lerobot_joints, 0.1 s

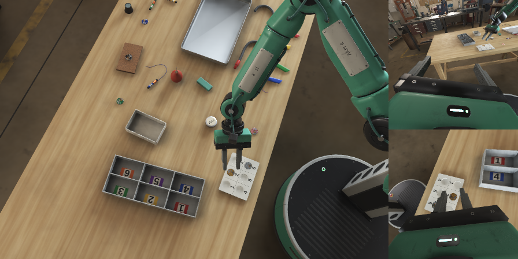R joints 19 114 -63 119 -8 27 -109, 378 -482 799, 45 54 -71, 78 -63 1, 33. L joints 22 46 -22 139 77 -46 151, 455 88 972, 38 -90 -21, -90 -31 -31, 110. Torso joints 518. Base. Camera 709 -393 1945, -27 -21 -94, -73 69 5
{"right_j1.pos": 19.2, "right_j2.pos": 113.8, "right_j3.pos": -63.4, "right_j4.pos": 119.1, "right_j5.pos": -8.1, "right_j6.pos": 27.1, "right_j7.pos": -109.1, "right_grip.pos": 30, "left_j1.pos": 21.6, "left_j2.pos": 46.3, "left_j3.pos": -21.9, "left_j4.pos": 138.6, "left_j5.pos": 77.3, "left_j6.pos": -45.6, "left_j7.pos": 150.6, "left_grip.pos": 100, "t1.pos": 517.7, "forward.pos": 0.0, "left.pos": 0.0, "turn_left.pos": 0.0}

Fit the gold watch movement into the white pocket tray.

{"right_j1.pos": 17.8, "right_j2.pos": 111.1, "right_j3.pos": -63.0, "right_j4.pos": 118.3, "right_j5.pos": -10.0, "right_j6.pos": 26.6, "right_j7.pos": -109.7, "right_grip.pos": 30, "left_j1.pos": 21.6, "left_j2.pos": 46.3, "left_j3.pos": -21.9, "left_j4.pos": 138.6, "left_j5.pos": 77.4, "left_j6.pos": -45.5, "left_j7.pos": 150.5, "left_grip.pos": 100, "t1.pos": 517.8, "forward.pos": 0.0, "left.pos": 0.0, "turn_left.pos": 0.0}
